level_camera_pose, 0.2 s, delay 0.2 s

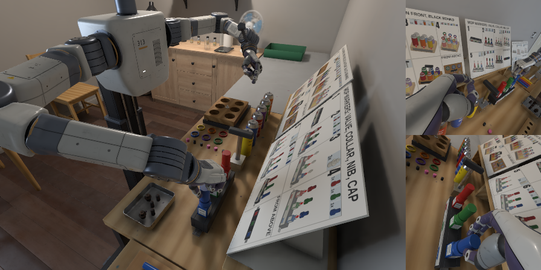R 3 454 356, 0 100 2, 77 -2 63, 20, tips 15 29 124, 24 64 125, 6 64 125, -10 43 56, -22 42 51. L 158 317 806, -56 64 -52, -68 0 74, 0, tips 33 -78 95, 28 -110 121, 5 -40 64, -9 -38 59, -22 -37 55. Base. Camera 601, 0 60 80, 100 1 0
R501613339500600502577498563020t500500500i500500500m500500500r500500500l500500500 L540579451444564448432500574000t500500500i500500500m500500500r500500500l500500500 B500500500

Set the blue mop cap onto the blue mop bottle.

R501614339502600502599498511005t502516496i499492498m500493498l501500500 Lr500500499
